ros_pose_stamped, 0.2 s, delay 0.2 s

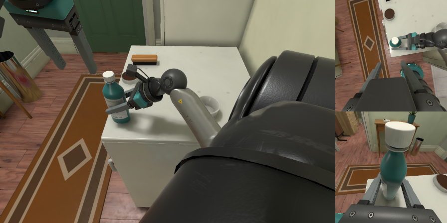R 434 -275 70, 76 36 -54, 43 -90 0, 47. L 394 -199 275, 19 -17 -97, -86 -50 -8, 56. Camera 57 -63 484, 40 -53 -75, -80 -60 0
right_pose: {position: {x: 0.4345, y: -0.2751, z: 0.0697}, orientation: {x: -0.855, y: -0.194, z: -0.469, w: 0.106}}
right_gripper: {position: 0.0472}
left_pose: {position: {x: 0.3940, y: -0.1990, z: 0.2754}, orientation: {x: 0.856, y: -0.501, z: 0.123, w: 0.026}}
left_gripper: {position: 0.0558}

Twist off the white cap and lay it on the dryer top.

right_pose: {position: {x: 0.4319, y: -0.2638, z: 0.0980}, orientation: {x: -0.849, y: -0.199, z: -0.485, w: 0.071}}
right_gripper: {position: 0.0373}
